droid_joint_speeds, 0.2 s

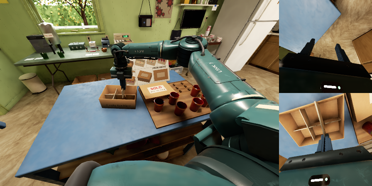R joints 103 27 -107 73 -72 84 72, 551 -157 136, -4 3 -100, -50 -87 0, 2. L joints 103 72 -88 114 -91 90 -123, 445 328 198, 27 0 -96, -24 97 -7, 68. Torso joints 336. Base. Head -27 40. Camera 105 -38 473, 68 -35 -65, -45 -89 0

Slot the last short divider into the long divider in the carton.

[-0.05, -0.01, -0.02, -0.03, -0.02, -0.05, -0.01, 1.00, 0.00, 0.00, 0.00, -0.01, 0.00, 0.00, 0.00, 0.38, 0.000, 0.000, 0.000, 0.00, 0.00, 0.00]
